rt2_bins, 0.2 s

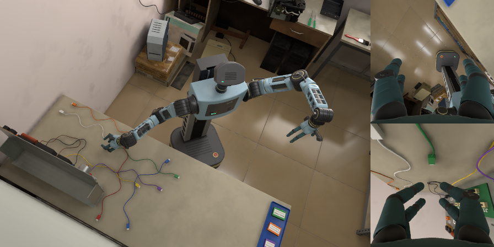R 43 -716 101, -38 -65 -66, 86 -51 0, 29, tips 18 -23 131, 19 22 131, -19 22 131, -19 -22 131. L 455 299 460, 0 0 -100, 0 -100 0, 112, tips 19 66 131, 19 -66 131, -19 -66 131, -19 66 131. Base. Camera 801 -591 1730, -41 22 -89, 32 94 8

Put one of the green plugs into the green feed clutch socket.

0 127 127 119 128 128 128 190 128 128 128 128 128 128 128 128 128 128 128 128 128 128 128 128 128 128 0 128 128 128 128 128 128 128 128 128 128 128 128 128 128 128
